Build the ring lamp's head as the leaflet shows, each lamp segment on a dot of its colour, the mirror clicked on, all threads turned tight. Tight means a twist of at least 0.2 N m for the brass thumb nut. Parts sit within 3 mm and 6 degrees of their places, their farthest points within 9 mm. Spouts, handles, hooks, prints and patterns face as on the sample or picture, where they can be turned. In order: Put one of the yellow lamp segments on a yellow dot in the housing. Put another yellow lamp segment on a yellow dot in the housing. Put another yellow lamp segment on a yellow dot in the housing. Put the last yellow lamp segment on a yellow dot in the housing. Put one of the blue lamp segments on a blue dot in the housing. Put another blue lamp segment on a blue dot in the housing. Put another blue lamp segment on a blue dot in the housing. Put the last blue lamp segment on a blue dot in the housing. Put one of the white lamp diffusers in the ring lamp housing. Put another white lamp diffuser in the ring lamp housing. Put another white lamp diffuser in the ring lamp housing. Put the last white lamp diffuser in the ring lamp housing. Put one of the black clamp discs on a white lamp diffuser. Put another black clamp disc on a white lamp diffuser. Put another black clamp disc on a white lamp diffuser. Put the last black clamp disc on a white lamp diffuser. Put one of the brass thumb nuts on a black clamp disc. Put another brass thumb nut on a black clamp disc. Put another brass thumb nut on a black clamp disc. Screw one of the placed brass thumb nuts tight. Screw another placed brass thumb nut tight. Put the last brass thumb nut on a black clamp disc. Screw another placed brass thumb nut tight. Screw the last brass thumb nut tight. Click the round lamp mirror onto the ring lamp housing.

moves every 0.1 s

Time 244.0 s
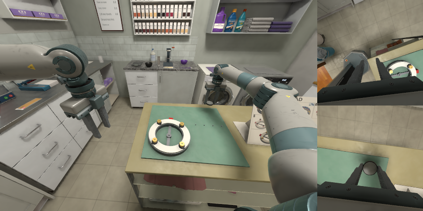C537 R600624421500600500600500492054e614556336 L443586320500600500528500596045e366518283

R446490456
R442497453
R440499452
R440500452
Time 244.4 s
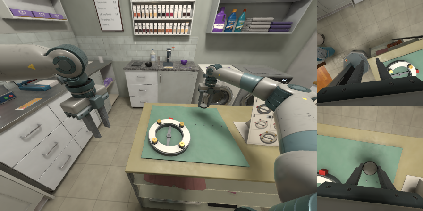C537 R581622407501600501600500492054e622556331 L443586320500600500528500596045e366518284

R440500452
R440501452e495501504
R439501452e491500507
R439501452e485499511
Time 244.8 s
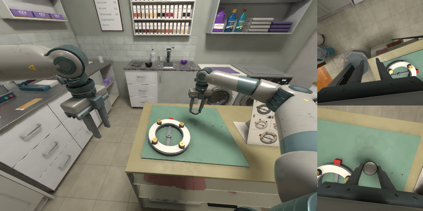C537 R561622391500600501600500492054e622557331 L443587320500600500528500596045e366518284

R439501452e481500514
R440501452
R439500453
R440501453
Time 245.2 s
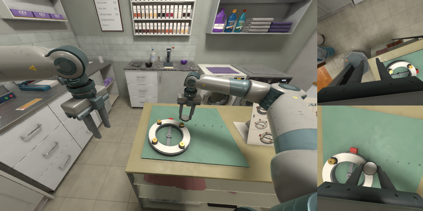C537 R540623375500600501600500492054e616557336 L443587320500600500528500596045e366518284

R441502453
R446509457
R454515462e465506518
R466519472
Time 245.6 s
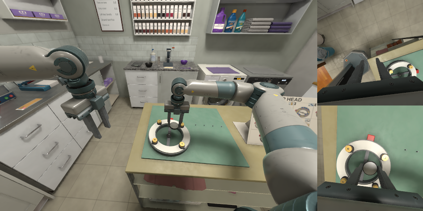C537 R522626361500600500600500492054e604558342 L443587320500600500528500596045e367518284

R478517482
R489511490
hold
hold
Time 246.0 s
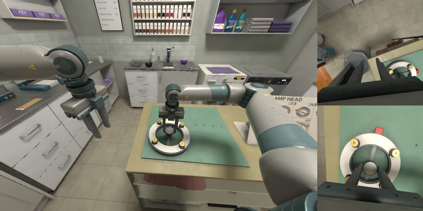C537 R516630356500600500600500492054e600560344 L443587320500600500528500596045e367518284

hold
hold
R500506500
R500513500
R501516500
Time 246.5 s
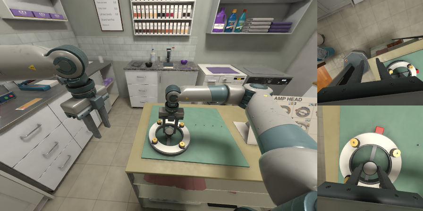C537 R516632356500600500600500492054e600561345 L443587320500600500528500596045e367518284

R501515500
R501514499
R500515499
R499516499
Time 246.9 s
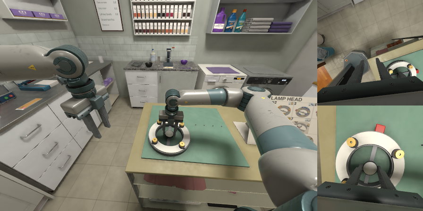C537 R516637357500600500600500492054e600564344 L443587320500600500528500596045e367518284

R499517499
R500518498
hold
R500518498
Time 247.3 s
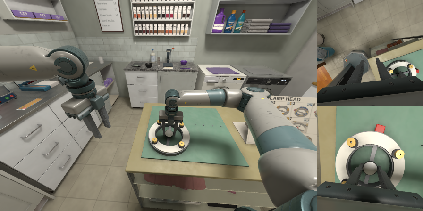C537 R516638358500600501600500492054e600565346 L443587321500600500528500596045e366518285

hold
hold
R500512498
R500506498
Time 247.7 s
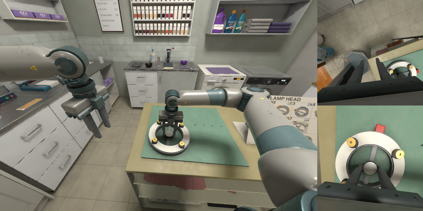C537 R516638358500600501600500492054e600565346 L443587321500600500528500596045e367518285

R500502498
R499499498
R499498498500500500500
hold
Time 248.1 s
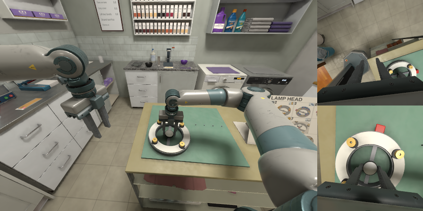C537 R516637356500600500600500492054e600564344 L443586320500600500528500596045e367518284

R499497498
hold
hold
R499498498500500500514
R499497498
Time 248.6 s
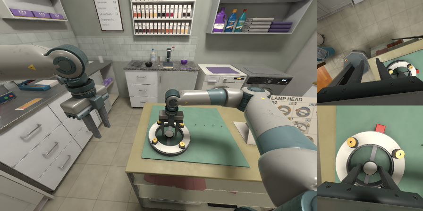C537 R516637356500600500600500492068e600564344 L443586320500600500528500596045e367518284

R500490499
R500481500
R500467500
R500455499e499475502
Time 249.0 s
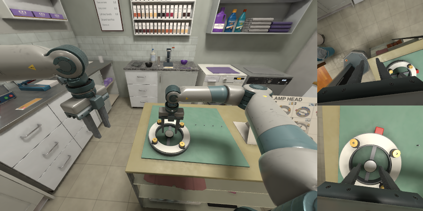C537 R516630356500600500600500492068e600562344 L443587320500600500528500596045e367518284

R502447497e500471500
R507444495e505469497
R517446491e514472492
R528449486
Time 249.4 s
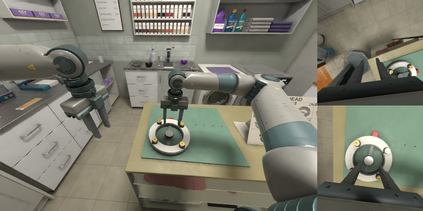C537 R519611355500600500600500492068e602551343 L443586320500600500528500596045e367518284

R541455480
R549463475
R550469475
R546474477
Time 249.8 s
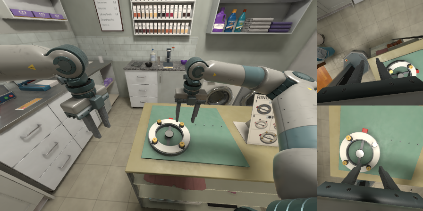C537 R535598347499600501600501492068e616545335 L443586320500600500528500596045e366518284

R536480482
R526486487
R514492492
hold
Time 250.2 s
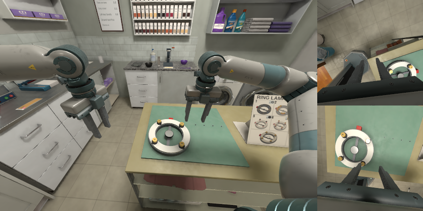C537 R544594343499600500600501492068e625544328 L443586320500600500528500596045e366518284

hold
hold
hold
hold
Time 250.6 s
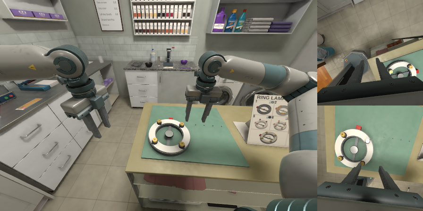C537 R544594343500600500600500492068e625544327 L443586320500600500528500596045e367518284

hold
hold
hold
hold
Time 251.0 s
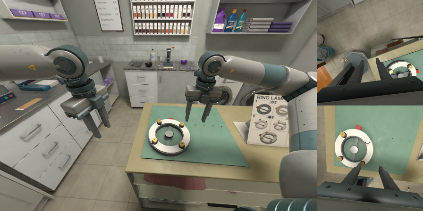C537 R544594343500600500600500492068e625544328 L443586320500600500528500596045e367518284

done
